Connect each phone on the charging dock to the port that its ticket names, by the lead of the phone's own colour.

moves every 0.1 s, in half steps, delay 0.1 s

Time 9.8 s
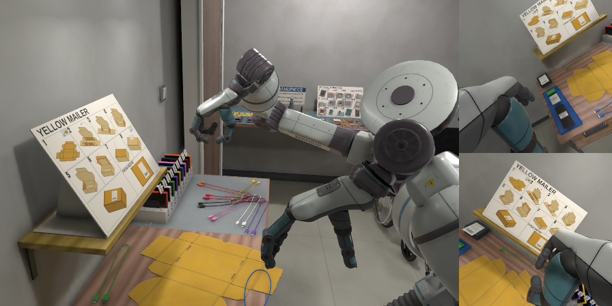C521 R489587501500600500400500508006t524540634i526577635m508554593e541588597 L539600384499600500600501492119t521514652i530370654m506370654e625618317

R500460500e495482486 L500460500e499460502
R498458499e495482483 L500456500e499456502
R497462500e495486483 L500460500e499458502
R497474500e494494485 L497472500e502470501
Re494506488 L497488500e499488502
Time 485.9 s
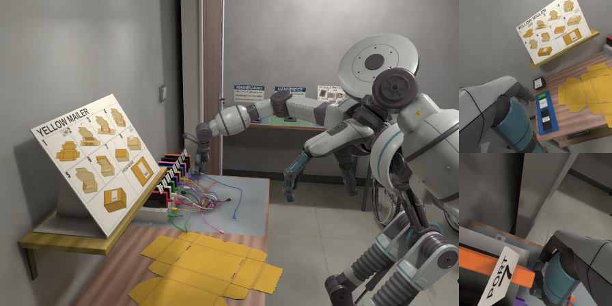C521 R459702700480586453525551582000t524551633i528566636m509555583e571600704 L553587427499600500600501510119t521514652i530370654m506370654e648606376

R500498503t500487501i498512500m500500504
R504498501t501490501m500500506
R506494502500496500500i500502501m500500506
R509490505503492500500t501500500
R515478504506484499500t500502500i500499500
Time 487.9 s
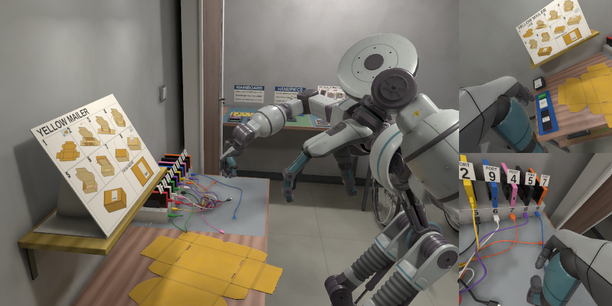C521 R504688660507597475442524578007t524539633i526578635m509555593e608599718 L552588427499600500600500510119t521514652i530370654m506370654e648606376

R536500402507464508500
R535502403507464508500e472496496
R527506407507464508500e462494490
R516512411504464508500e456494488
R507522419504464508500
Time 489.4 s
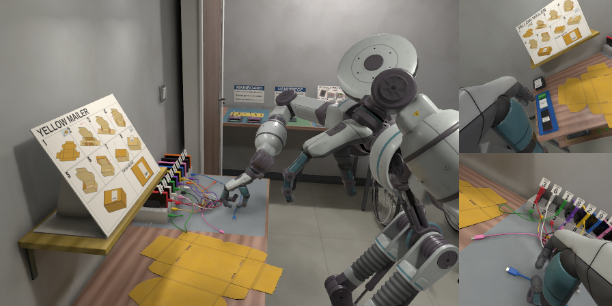C521 R510700608499600490401500512007t524539633i526578635m509555593e580601709 L552588427499600500600501510119t521514652i530370654m506370654e648606376

hold
hold
R498504493
R498508486
R498512473
R497516468499502502500
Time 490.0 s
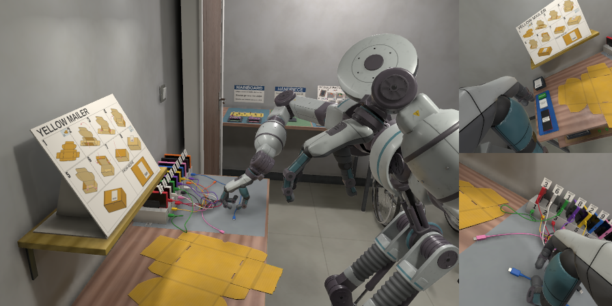C521 R510702606499599490401500512007t524539633i526578635m509555593e578601708 L552588427499600500600501510119t521514652i530370654m506370654e648606376

R498522470
R499524482
R499520492
R501518496
R501512498
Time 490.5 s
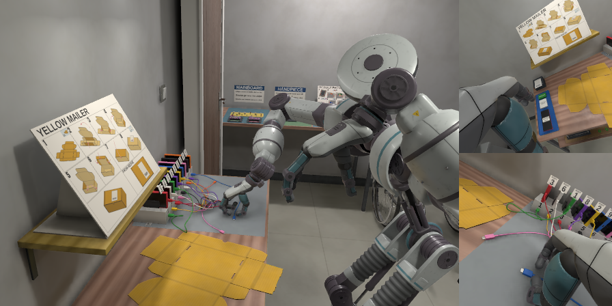C521 R509707601498599489401500513007t524539633i526578635m509555593e571604704 L552588427499600500600501510119t521514652i530370654m506370654e648606376

R501508498
hold
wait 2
R500506500t500502500i501497500
R500510500t500504500i501495500
hold
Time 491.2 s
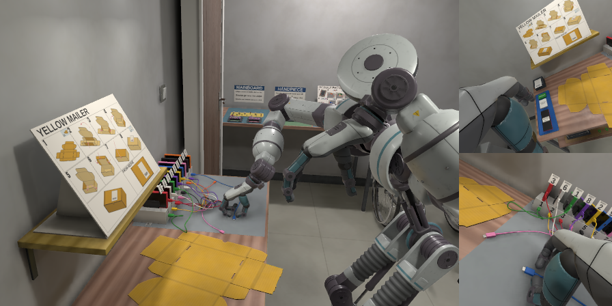C521 R509708601498599489401499513006t524540633i526577635m509555593e570605703 L552588427499600500600501510119t521514652i530370654m506370654e648606376

R499510502i500496501
Rt500502501i500496501
Rt500502501i500496501
Rt500503500i500495500
Rt501503498i501496498m500500499
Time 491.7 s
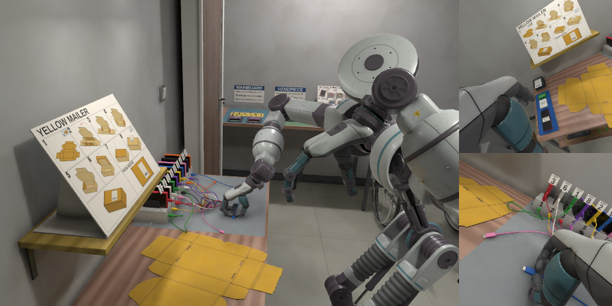C521 R509708601498599489401499513000t524544633i527571635m509555593e570605703 L553588427499600500600501510119t521514652i530370654m506370654e648606376

Rt502512494i503488493m500500496
R502508501t503521488i504481487
R502496501t503523487i504479486m500500496
R500482500t503521489i503481488m500500496
R498468499t503517492i503484491m500500496e506484505
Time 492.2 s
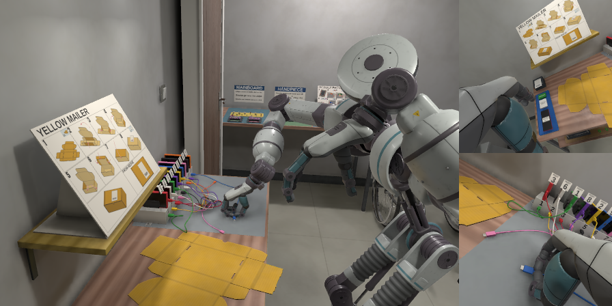C521 R510709601498599489401500513000t525549630i529566632m509555589e570605703 L552588427499600500600501510119t521514652i530370654m506370654e648606376

R501470498t502514493i503487493m500500496e505484504
R500480500t501511495i502489495m500500496e503488502
Rt502509496i502490496m500500496
Ri502490495m500500496
Rt502511495i502490494m500500496
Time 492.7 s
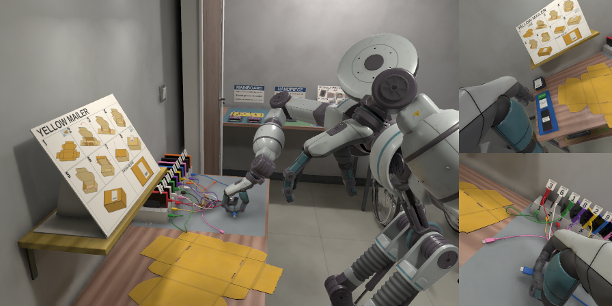C521 R509703601498599489401499513000t524548632i528565635m509555582e571602704 L553588427499600500600501510119t521514652i530370654m506370654e648606376

Rm500501497
R500498500500500497500i501490494
R500494503500502497500i500489494
R500484510498510493500t501511494
R501472518498518486500
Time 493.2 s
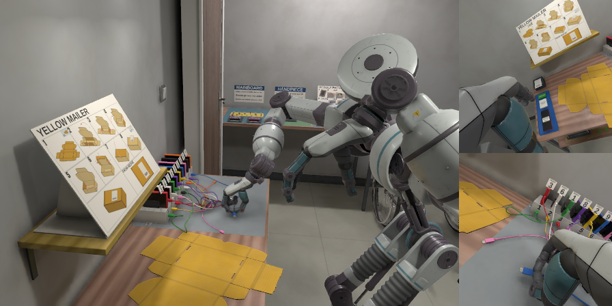C521 R509703601499599489401501513000t524549633i528565635m509556578e572602704 L552588427499600500600501510119t521514652i530370654m506370654e648606376

R500460526496524479500t502513493i503488493
R501454531496526476500
R500452533495528474500t502515492i503485491
R499454534495530474500t503518490i504483489
R492460539494530475500t503520488i504481487
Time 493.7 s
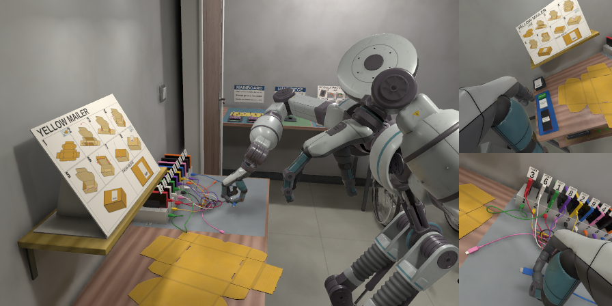C521 R510693608514598484407518533000t524549633i528565635m509556578e576597707 L552588427499600500600501510119t521514652i530370654m506370654e648606376

R485470545490530477500t504523486i505479485e523482513
R480476548487528477500t504525484i505477483
R479482552484528478500t504523485i505478484
R478482554484530478500t503521487i504480486
R475484554485530480500t503517490i504483489m500501499
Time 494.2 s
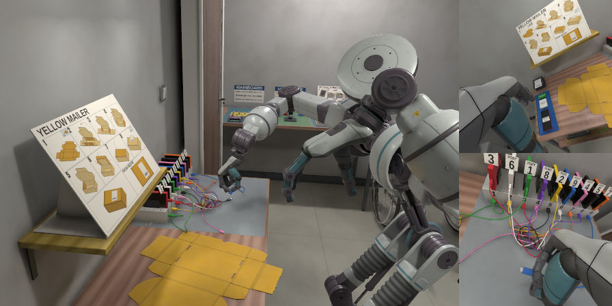C521 R507685618527591469425540552000t524549633i528565635m509556578e582594710 L552588427499600500600501510119t521514652i530370654m506370654e648606376

R477484553485530480500t502514493i503487492m500501498
R477484553485528480500t502512494i503488493m500500499
R477482553486528479500m500499501
R477482553486528479500
R475486552483530479500e506496502
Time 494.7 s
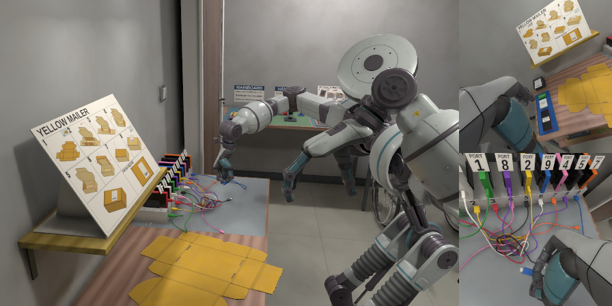C521 R501680631532580449450560562000t524549634i528565636m509556577e587595712 L552588427499600500600501510119t521514652i530370654m506370654e648606376

R473490550482530481500e502494501
R467494545482528484500
R462504539480528487500
R456508534477530490500
R454514533477530490500t502514492i503487491
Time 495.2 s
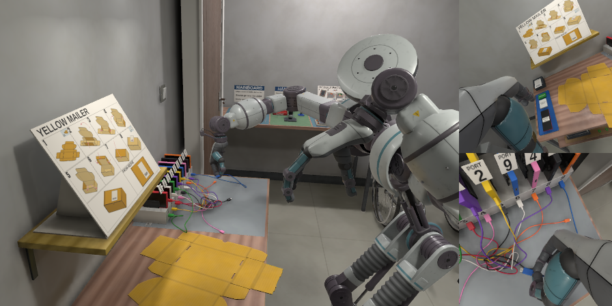C521 R493677642528565429477576560000t524549634i528565636m509556578e587594712 L552588427499600500600501510119t521514652i530370654m506370654e648606376

R453512531478530493500t503516491i504485490
R453514531478530493500t503519489i504482488
R454514533476530492500t504521487i505480486
R455514531475530493500t504523485i505478484
R457514525475530496500t505525483i506477482
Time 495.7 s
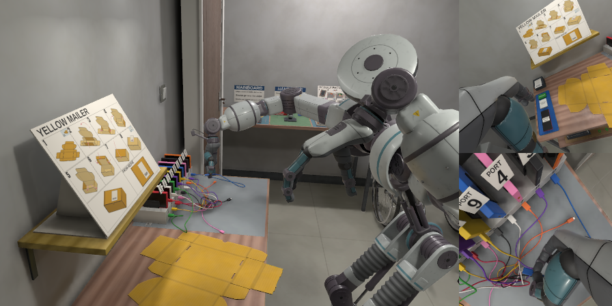C521 R480680650511546412499589546000t524549634i528565636m509556578e583597710 L552588427499600500600501510119t521514652i530370654m506370654e648606376

R461512518477530497500
R463512514476530499500
R466514511474532500500
R467514510475530503500e504512501
R467514510476530502500e503512500
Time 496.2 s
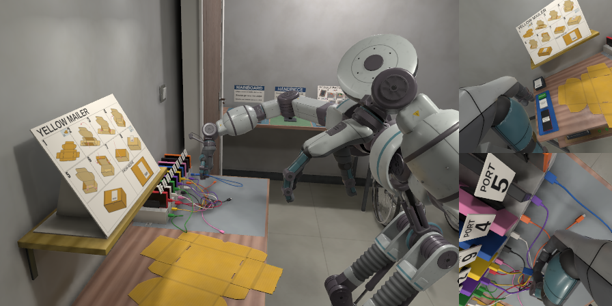C521 R469682654487525404511597524000t524549634i528564636m509556578e581602709 L552588427499600500600501510119t521514652i530370654m506370654e648606376

R467512510479526501500e497514498
R471514508484518500500e494514495
R476510504492510501500t504524485i505478484e485510493
R482506501t504522487i505480486
R490504500500504500500t503518489i504483488m500501499
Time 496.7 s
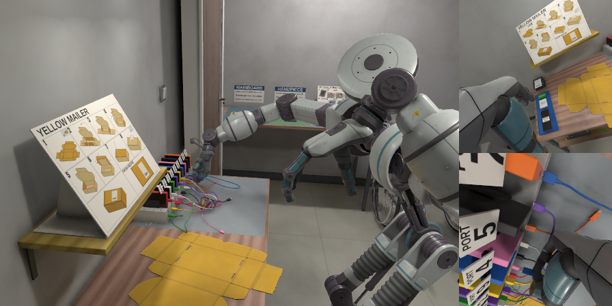C521 R460685656469509405513599505000t524549634i528565636m509556578e579605708 L552588427499600500600501510119t521514652i530370654m506370654e648606376

R497500500500502500500t502514492i503486491m500501498
Rt502512493i503488492m500500499
Rm500500501
Rt502513493
Rm500500501
hold
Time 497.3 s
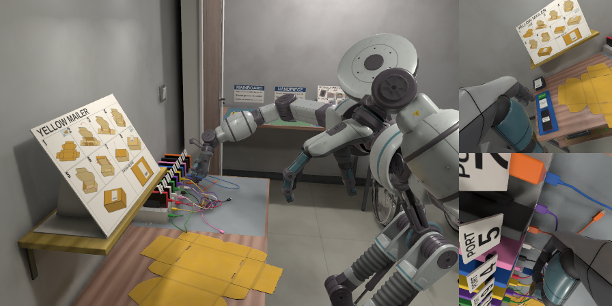C521 R459685656468509406513599505000t524549634i528565636m509557578e579605708 L552588427499600500600501510119t521514652i530370654m506370654e648606376

R500500500497500500500
R500500500490502500500
R500502500482502501500
R500502497473504502500
R498502499468506503500
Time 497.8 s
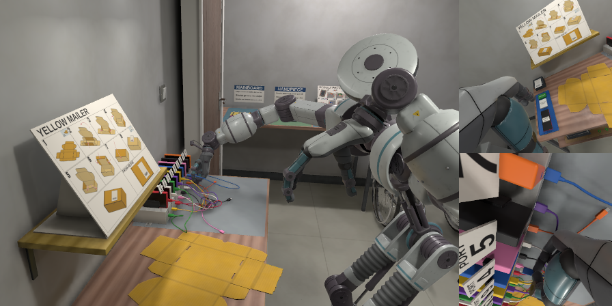C521 R459685656467501406513599496000t524549634i528565636m509556578e578607707 L552588427499600500600501510119t521514652i530370654m506370654e648606376

R500502497465506503500t502515491i503486490m500500501
R500500500465506503500t503518490i504483489
R501500498463506502500t503520488i504481487
R501500498463506502500t504522486i505479485
R500500497465506503500t504524484i505477483
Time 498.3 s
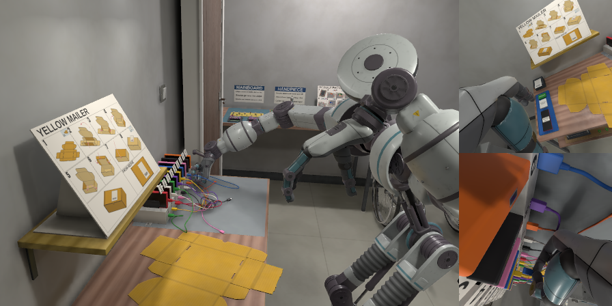C521 R458684656462471412511593465000t524549634i528565636m509556579e577615706 L552588427499600500600501510119t521514652i530370654m506370654e648606376

R498500499469504504500t505525483i506476482
R500502500478502503500e489520489
R500502500487502500500t504524484i505478483
R498500499t504522486i505480485m500500499
Rt503518489i504483488m500500498
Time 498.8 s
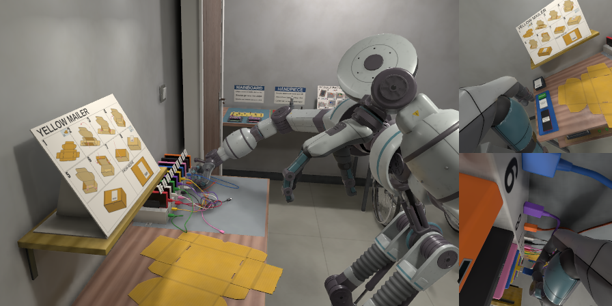C521 R458683656460454421508584447000t524549634i528564636m509556579e575621703 L552588427499600500600501510119t521514652i530370654m506370654e648606376

R498500499t502515492i503486491
Rt502513493i503488492
R498500499499500502500m500500501
hold
hold
R498498503499494502500
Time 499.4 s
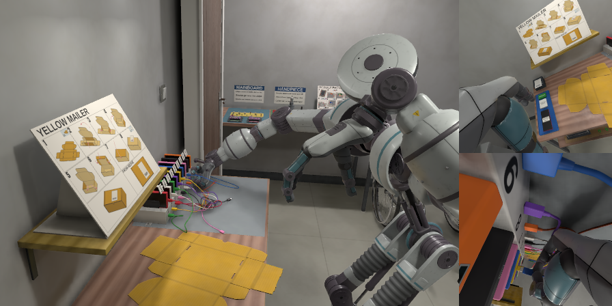C521 R458683656460454421508584447000t524549634i528565636m509556578e575622703 L552588427499600500600501510119t521514652i530370654m506370654e648606376

R493498505500488503500
R491500505500488503500t502514492i503486491
R490500503t503517490i504484489
R490500503t503519488i504482487
R490500503t504521487i505480486
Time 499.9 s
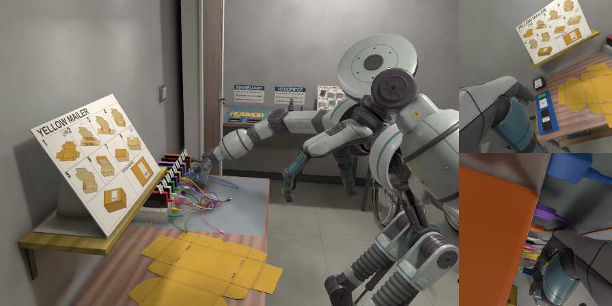C521 R456683657466453418510584447000t524549634i528565636m509556578e570623700 L552588427499600500600501510119t521514652i530370654m506370654e648606376

R490502503t504524485i505478484
R489502504t505526483i506476482
R489500504
R489500504
R490498503500498503500
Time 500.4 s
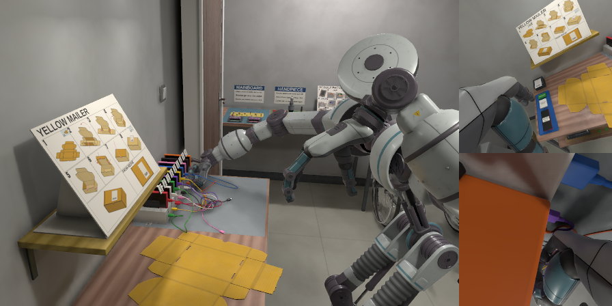C521 R455683657465453419511584447000t524550634i528565636m509556578e568624699 L553587427499600500600501510119t521514652i530370654m506370654e648606376

hold
hold
hold
R489498504
R486498505
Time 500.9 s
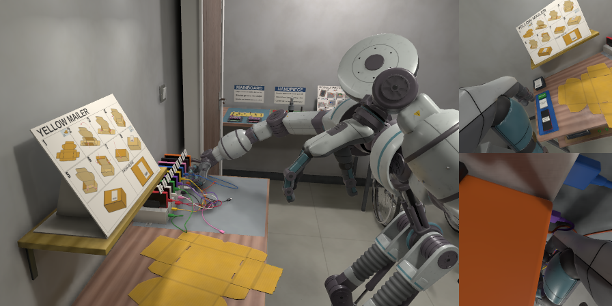C521 R455683657465453419511584447000t524550634i528565636m509556578e568625698 L553587427499600500600501510119t521514652i530370654m506370654e648606376

R481498505
R478498506
R476500504i506476481
R479500504
R482498504
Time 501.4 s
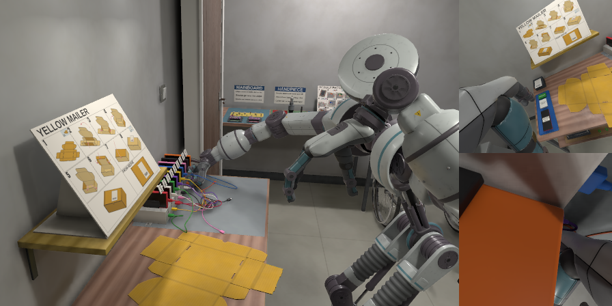C521 R453683658465454419511584447000t524550634i528565636m509556578e566626697 L553587427499600500600501510119t521514652i530370654m506370654e648606376

hold
hold
hold
Ri506476482m500499501
R483498502t503517488i504484487m500499504
R488498503t502502496i501499495m500499507
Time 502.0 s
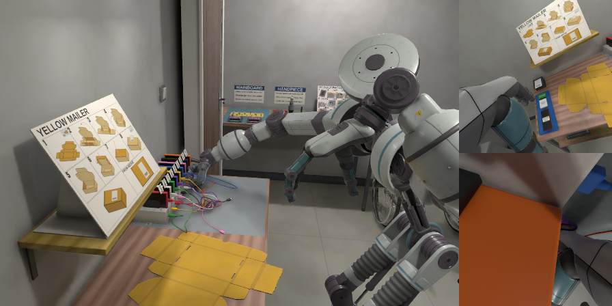C521 R453683658465454419511584447000t524550634i528565636m509556579e566626697 L553587427499600500600501510119t521514652i530370654m506370654e648606376

R492500501t501490500i499510499m500499512
R497500500t501488501i499511500m500499510
R503502500t501488501i498511501m499500507
R504500501t502491501i499508501
R503502502502498504500t500498500m500500501
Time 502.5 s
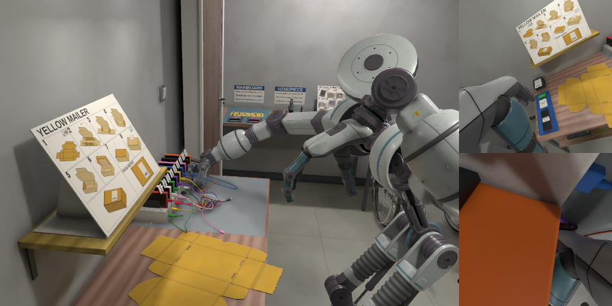C521 R453683658465453419511584447005t524540633i527576635m509554592e567625698 L552588427499600500600501510119t521514652i530370654m506370654e648606376

R503502505504502501500t500502500
R507502511507508501500
R510502520511518499500
R510500526515526497500i499500500
R513494528519530495500
